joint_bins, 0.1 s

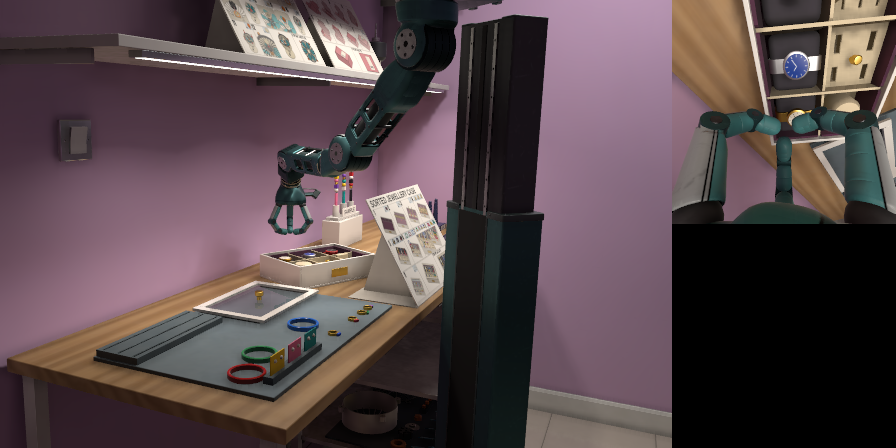R joints 74 39 52 -22 -59 -142, 198 -545 119, 1 4 -100, 28 96 4, 17, tips 0 -13 134, 16 9 133, -16 9 133. Torso joints 772. Base. Camera 783 1263 489, -37 -91 -17, -93 37 2

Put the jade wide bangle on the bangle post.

119 126 132 127 123 132 0 128 134 125 120 123 123 136 123 123 128 128 128 128
